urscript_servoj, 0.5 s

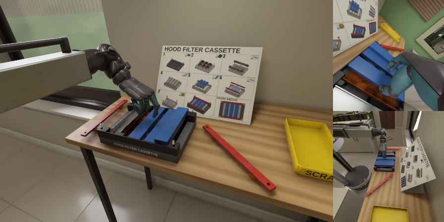R joints 19 87 251 -40 -86 91, 722 -356 97, -1 -6 -100, -29 -96 6, 49, tips 15 16 122, 24 80 123, 6 80 123, -9 32 78, -19 33 71. Torso joints 710. Base. Camera 171 -512 425, 85 13 -50, 12 -99 -6
servoj([0.3267, 1.5167, 0.251, -0.7048, -1.5002, 1.5843])
rq_move(121)
set_thumb([0.015, 0.016, 0.122])
set_index([0.024, 0.080, 0.123])
set_middle([0.006, 0.080, 0.123])
set_ring([-0.009, 0.032, 0.078])
set_little([-0.019, 0.033, 0.071])
set_torso([0.710])
set_base([0.000, 0.000, 0.0000])

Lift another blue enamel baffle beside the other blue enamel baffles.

servoj([0.3261, 1.4877, 0.252, -0.7056, -1.4785, 1.6035])
rq_move(120)
set_index([0.024, 0.079, 0.123])
set_middle([0.006, 0.079, 0.123])
set_little([-0.018, 0.033, 0.071])
